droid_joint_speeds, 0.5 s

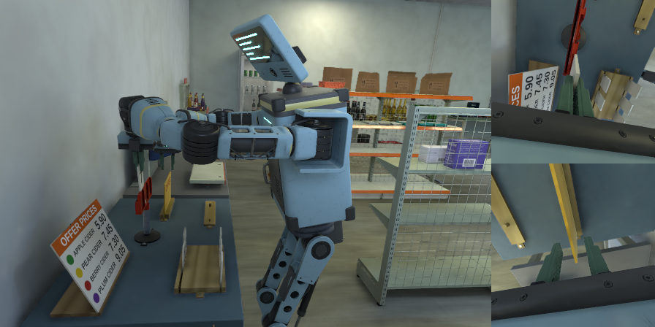R joints 90 47 -80 87 -98 91 129, 520 -302 200, 1 0 -100, 100 1 1, 35. L joints 100 16 -75 66 89 -96 -40, 560 75 310, -1 -15 -99, -100 1 0, 4. Torso joints 505. Base. Camera 313 1137 619, -11 -96 -26, -99 10 4

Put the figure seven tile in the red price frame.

[0.00, 0.00, 0.00, 0.00, 0.00, 0.00, 0.00, 0.69, -0.04, -0.01, -0.01, -0.03, -0.03, 0.04, -0.01, 1.00, 0.000, 0.000, 0.000, 0.000]
